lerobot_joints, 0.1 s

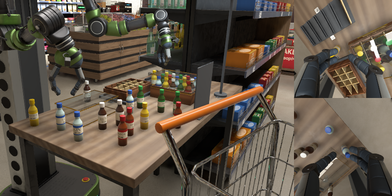R joints 22 -6 116 27 -93 124, 422 -322 1004, -12 -10 -99, -76 -63 16, 32, tips 0 -25 146, 12 24 147, -12 24 147. L joints 19 14 93 28 -89 119, 553 351 1002, -8 12 -99, 71 -69 -14, 25, tips 0 22 145, 12 -21 146, -12 -21 146. Torso joints 788. Base. Camera 1004 -1033 1283, -35 88 -32, 93 37 3
{"right_j1.pos": 21.6, "right_j2.pos": -5.5, "right_j3.pos": 115.8, "right_j4.pos": 26.9, "right_j5.pos": -93.4, "right_j6.pos": 124.3, "right_grip.pos": 25, "right_thumb_x.pos": 0.0, "right_thumb_y.pos": -25.1, "right_thumb_z.pos": 145.8, "right_index_x.pos": 11.5, "right_index_y.pos": 23.9, "right_index_z.pos": 146.6, "right_middle_x.pos": -11.5, "right_middle_y.pos": 23.9, "right_middle_z.pos": 146.6, "left_j1.pos": 19.1, "left_j2.pos": 13.6, "left_j3.pos": 92.6, "left_j4.pos": 27.6, "left_j5.pos": -89.4, "left_j6.pos": 119.3, "left_grip.pos": 20, "left_thumb_x.pos": 0.0, "left_thumb_y.pos": 21.6, "left_thumb_z.pos": 144.9, "left_index_x.pos": 11.5, "left_index_y.pos": -20.8, "left_index_z.pos": 146.4, "left_middle_x.pos": -11.5, "left_middle_y.pos": -21.1, "left_middle_z.pos": 146.3, "t1.pos": 788.0, "forward.pos": 0.0, "left.pos": 0.0, "turn_left.pos": 0.0}

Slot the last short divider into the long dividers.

{"right_j1.pos": 21.5, "right_j2.pos": -5.6, "right_j3.pos": 115.8, "right_j4.pos": 26.9, "right_j5.pos": -93.4, "right_j6.pos": 124.3, "right_grip.pos": 26, "right_thumb_x.pos": 0.0, "right_thumb_y.pos": -25.3, "right_thumb_z.pos": 145.8, "right_index_x.pos": 11.5, "right_index_y.pos": 24.5, "right_index_z.pos": 146.5, "right_middle_x.pos": -11.5, "right_middle_y.pos": 24.5, "right_middle_z.pos": 146.5, "left_j1.pos": 21.8, "left_j2.pos": 18.1, "left_j3.pos": 85.1, "left_j4.pos": 24.6, "left_j5.pos": -82.0, "left_j6.pos": 125.2, "left_grip.pos": 20, "left_thumb_x.pos": 0.0, "left_thumb_y.pos": 22.0, "left_thumb_z.pos": 144.8, "left_index_x.pos": 11.5, "left_index_y.pos": -20.1, "left_index_z.pos": 146.3, "left_middle_x.pos": -11.5, "left_middle_y.pos": -21.2, "left_middle_z.pos": 146.2, "t1.pos": 788.0, "forward.pos": 0.0, "left.pos": 0.1, "turn_left.pos": 0.0}
